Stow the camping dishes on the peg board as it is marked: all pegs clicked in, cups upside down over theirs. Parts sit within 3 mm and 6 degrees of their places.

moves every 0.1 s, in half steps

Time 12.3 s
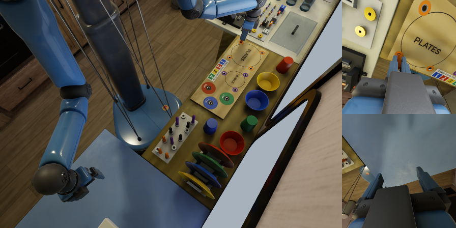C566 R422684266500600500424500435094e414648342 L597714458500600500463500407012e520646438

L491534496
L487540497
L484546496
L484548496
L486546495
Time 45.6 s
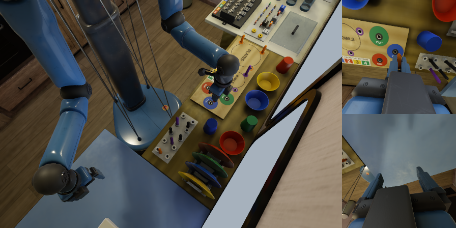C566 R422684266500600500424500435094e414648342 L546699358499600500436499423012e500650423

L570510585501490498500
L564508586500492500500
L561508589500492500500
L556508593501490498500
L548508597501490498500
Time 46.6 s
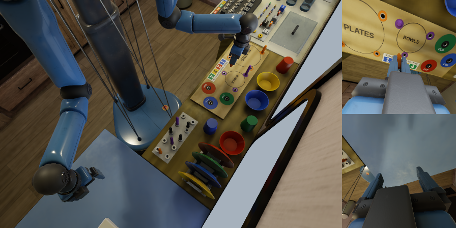C566 R422684266500600500424500435094e414648342 L574704413499600500451499413012e496650431

L516508601502492499500
L515510589502492499500
L511520557
L507526525
L502518508
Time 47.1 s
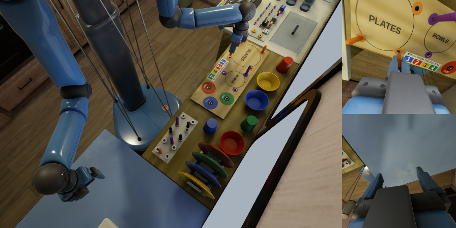C566 R422684266500600500424500435094e414648342 L577709432499600500455500410012e497650431

hold
hold
hold
hold
L502506499
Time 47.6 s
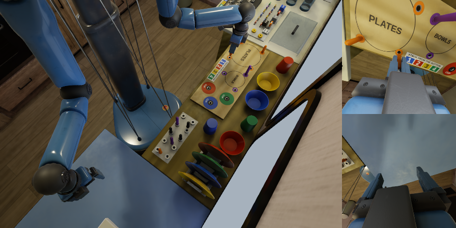C566 R422684266500600500424500435094e414648342 L577710433500600500455500410012e497650431

L499514498
L499518498
L498518501
L496516501
L494518502
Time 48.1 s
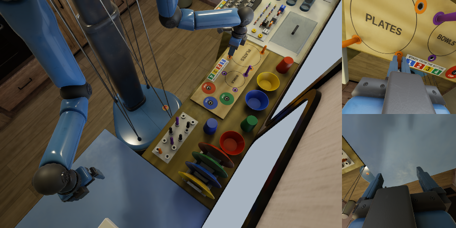C566 R422684266500600500424500435094e414648342 L577714433500600501455501410012e497650431

L494526500
L492532500
L487538499
L485540500
L485542500
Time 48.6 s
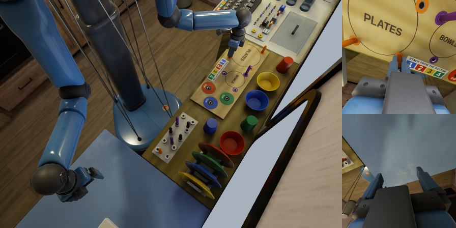C566 R421684265500600500424500435094e414648342 L577717433502600501455502410012e497650431

L487540499
L494524500
L500508500
L500504500
hold
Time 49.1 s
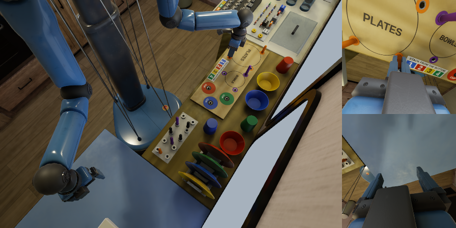C566 R422684266500600500424500435094e414648342 L577717433499600500455500411012e498650431

hold
hold
L499504498500500500522
hold
hold
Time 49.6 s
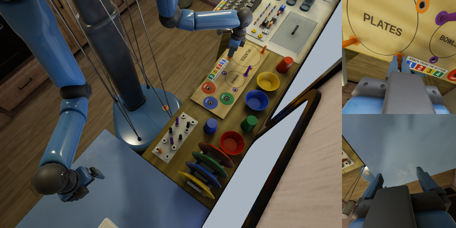C566 R422684266500600500424500435094e414648342 L577717433500600501455501410012e497650431

hold
hold
hold
L501494502
L501476502
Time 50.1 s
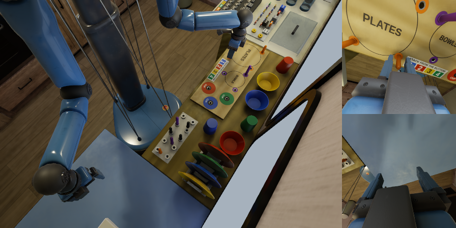C566 R422684266500600500424500435094e414648342 L577716432500600500455500410034e497650431

L500454500
L497428497
L491412488
L475418467500504500500
L457436445500508500500
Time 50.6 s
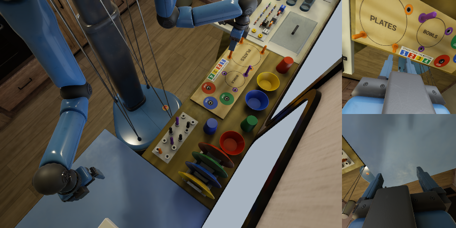C566 R422684266500600500424500435094e414648342 L574698429501600501454501411034e495650431

L442466429499510502500
L435492418499510502500
L434504414500512500500
L434506414500512500500
L432508415498512501500
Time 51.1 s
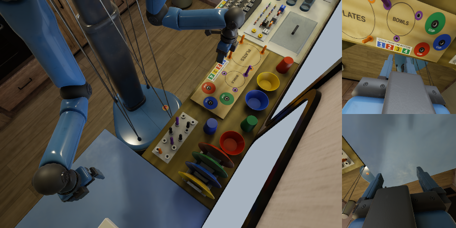C566 R422684266500600500424500435094e414648342 L557694407500600501446501416034e484649435

L432508415498512501500
L434508414498512501500
L434506414499512502500
L432506415499512502500
L432508415498510501500
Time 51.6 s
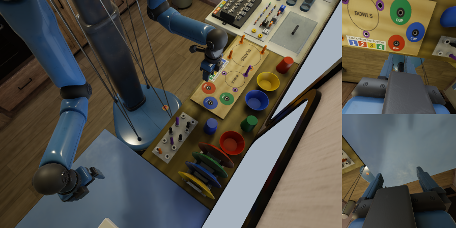C566 R422684266500600500424500435094e414648342 L539695384500600501436501423034e485649441

L432508415498510501500
L433506412498512501500
L433506412499512502500
L434506414499512502500
L432506415498512501500
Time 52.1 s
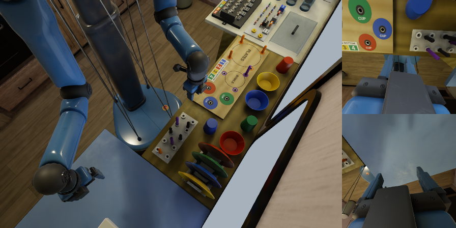C566 R422684266500600500424500435094e414648342 L519697358501600501428501431034e493650434

L431506413498512501500
L434506414499512502500
L438506421499510502500
L451506439500508500500
L466504457500506500500
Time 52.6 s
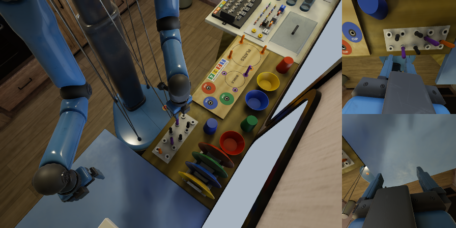C566 R422684265500600500424500435094e414648342 L503699338501600501422501438034e495649418

L482500478
hold
L500500500
hold
hold
hold
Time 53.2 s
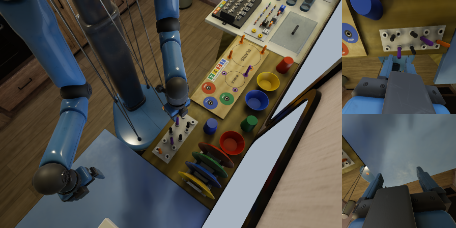C566 R422684266500600500424500435094e414648342 L502699336500600500421500438034e495649415

L498522501
L498544501
L499558502
L501560502
L500552500
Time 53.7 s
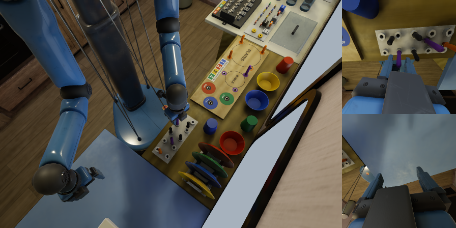C566 R422684266500600500424500435094e414648342 L502711337500600501421501438034e495649416

L500536500
L500518500
hold
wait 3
L500500500500500500466
hold
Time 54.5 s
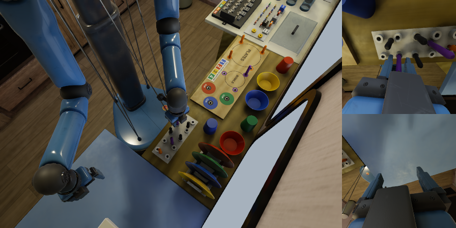C566 R422684266500600500424500435094e414648342 L502716336500600500421500438034e495649415

hold
hold
hold
hold
hold
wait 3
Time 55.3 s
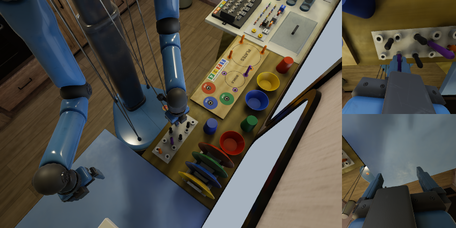C566 R422684266500600500424500435094e414648342 L502716336500600500421500438012e495649415

L500484500
L503468503
L515464517500498500500
L532468535500496500500
L550480555500492500500
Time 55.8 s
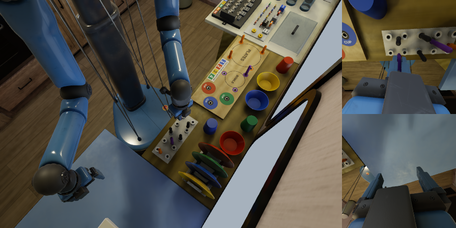C566 R422684265500600500424500435094e414648342 L507708342500600500423500437012e495649420

L562494570500490500500
L569498575500490500500
L569498575502490499500
L569498575501488498500
L569498575501488498500
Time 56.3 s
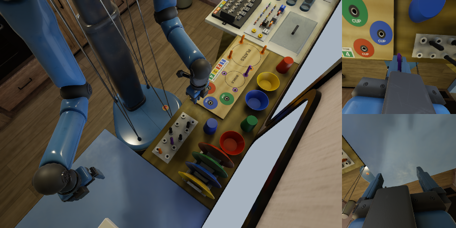C566 R422684266500600500424500435094e414648342 L526707362500600500430500429012e493650434

L569498575500490500500
L569500575500490500500
L569500575501490498500
L569498575501490498500
L571498574501488498500
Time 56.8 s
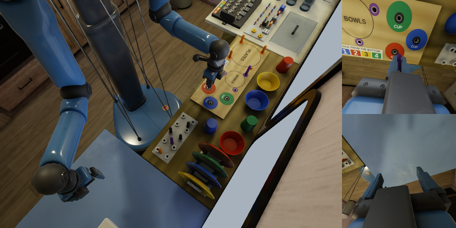C566 R422684266500600500424500435094e414648342 L545707383500600499437499422012e487650438

L572498576502488499500
L571498574502490499500
L569498575501490498500
L566500569501490498500
L557502559502492499500
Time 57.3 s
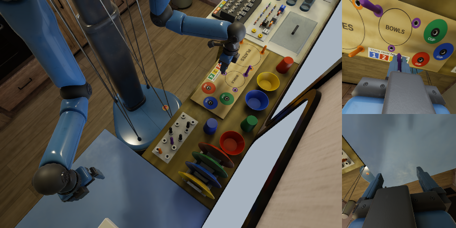C566 R422684266500600500424500435094e414648342 L563706403500600499445500416012e488650434

L537512538502494499500
L517524516
L505518503
hold
L500500500
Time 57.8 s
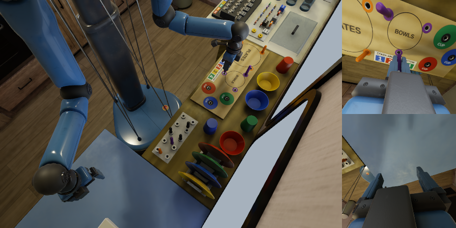C566 R422684266500600500424500435094e414648342 L566710406500600500447500415012e491650432

hold
hold
L500506500
L500512500
L498516501
L498518501
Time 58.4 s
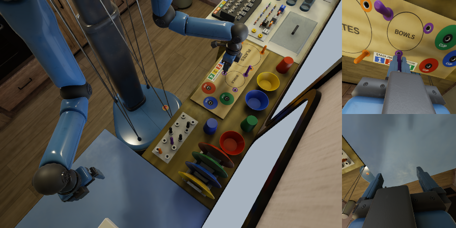C566 R422684266500600500424500435094e414648342 L566712406500600500447500415012e491650432

L497518503
L497518503
L493526504
L491532504
L489538505
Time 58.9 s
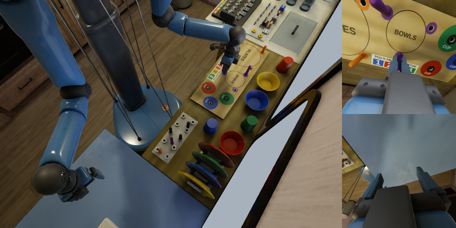C566 R422684266500600500424500435094e414648342 L566716407502600500447501415012e490650432

L502500499500500500500
hold
hold
hold
hold
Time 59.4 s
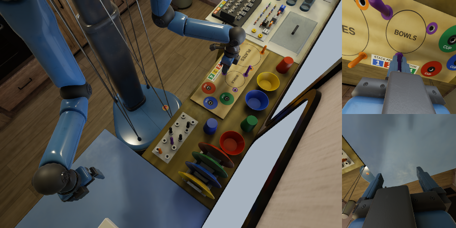C566 R422684266500600500424500435094e414648342 L566717407502600500447501415012e490650432

hold
L500502500501500502500
L500504500
L500504500501500502500
hold
hold
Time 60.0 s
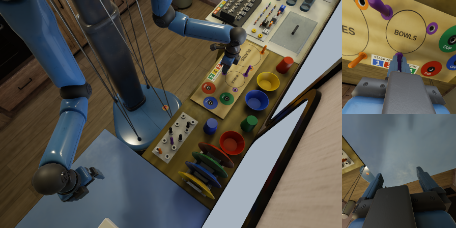C566 R422684266500600500424500435094e414648342 L566717407501600500447500415012e491650432

L500504500500500500522
hold
hold
hold
hold
hold
